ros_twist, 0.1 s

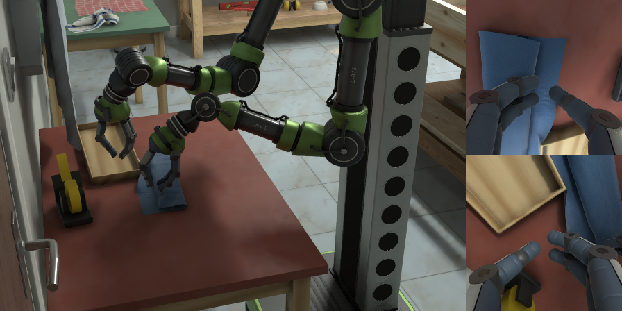R 616 -5 865, -4 8 -100, -92 39 7, 8, tips 0 -13 145, 12 12 147, -12 12 147. L 536 95 815, 31 0 -95, 95 0 31, 11, tips 0 14 146, 12 -14 147, -12 -13 147. Base. Camera 704 1566 1650, -22 -86 -46, -97 25 -1

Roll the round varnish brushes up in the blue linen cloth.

right_twist: {linear: {x: -0.132, y: -0.016, z: -0.104}, angular: {x: -0.09, y: -0.11, z: 0.79}}
right_gripper: {position: 0.009}
right_thumb: {thumb_x: 0.000, thumb_y: 0.000, thumb_z: 0.000}
right_index: {index_x: 0.000, index_y: 0.000, index_z: 0.000}
right_middle: {middle_x: 0.000, middle_y: 0.000, middle_z: 0.000}
left_twist: {linear: {x: 0.035, y: 0.003, z: 0.002}, angular: {x: -0.07, y: 0.65, z: 0.07}}
left_gripper: {position: 0.010}
left_thumb: {thumb_x: 0.000, thumb_y: 0.000, thumb_z: 0.000}
left_index: {index_x: 0.000, index_y: 0.000, index_z: 0.000}
left_middle: {middle_x: 0.000, middle_y: 0.000, middle_z: 0.000}
cmd_vel: {linear: {x: 0.000, y: 0.000}, angular: {z: 0.00}}
